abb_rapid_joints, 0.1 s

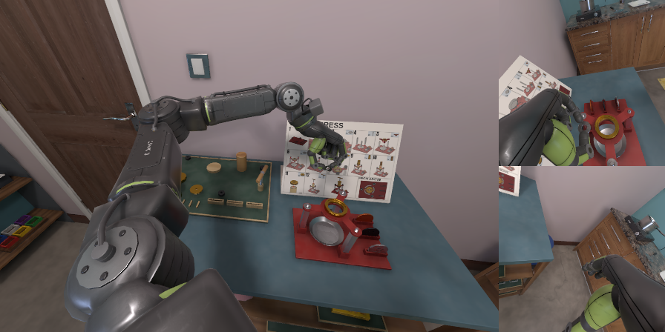R joints 61 69 -35 127 -111 95 -133, 423 -295 252, 0 0 -100, 100 0 0, 96, tips 15 -12 123, 21 106 124, 4 106 125, -13 107 122, -28 104 102. L joints 103 67 -94 98 113 -59 8, 494 245 247, -16 -32 -93, -89 45 0, 7, tips 18 -31 107, 18 -61 108, 6 -44 66, -10 -42 59, -21 -41 53. Torso joints 413. Base. Head 51 38. Camera 76 67 575, 50 61 -62, 77 -63 0
T_ROB_R: MoveAbsJ [61.2,69.0,-34.7,127.5,-110.5,94.7,-132.9], vmax, fine, tool0;
T_ROB_R: g_MoveTo 96.0;
T_ROB_R: Set_thumb [15.0,-12.0,123.1];
T_ROB_R: Set_index [21.1,105.6,124.2];
T_ROB_R: Set_middle [4.0,106.3,125.3];
T_ROB_R: Set_ring [-12.5,106.7,121.6];
T_ROB_R: Set_little [-28.1,104.4,102.2];
T_ROB_L: MoveAbsJ [103.2,66.7,-93.6,98.1,112.6,-58.7,8.3], vmax, fine, tool0;
T_ROB_L: g_MoveTo 7.0;
T_ROB_L: Set_thumb [17.8,-30.8,106.8];
T_ROB_L: Set_index [18.3,-61.4,108.1];
T_ROB_L: Set_middle [6.5,-44.1,66.1];
T_ROB_L: Set_ring [-9.9,-42.0,58.5];
T_ROB_L: Set_little [-21.1,-40.7,53.0];
Set_torso [413.2];
Set_base [0.0,0.0,0.0];
Set_head [50.8,38.1];

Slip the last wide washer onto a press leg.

T_ROB_R: MoveAbsJ [61.6,68.8,-34.6,127.3,-110.3,95.1,-133.0], vmax, fine, tool0;
T_ROB_L: MoveAbsJ [104.3,60.9,-93.9,98.7,116.0,-58.2,7.4], vmax, fine, tool0;
T_ROB_L: g_MoveTo 3.9;
T_ROB_L: Set_thumb [17.8,-31.9,105.7];
T_ROB_L: Set_index [19.0,-57.5,106.2];
T_ROB_L: Set_middle [6.5,-44.1,67.4];
T_ROB_L: Set_ring [-10.0,-41.0,60.2];
T_ROB_L: Set_little [-20.7,-40.4,54.3];
Set_torso [410.6];
Set_base [-0.2,0.1,0.0];
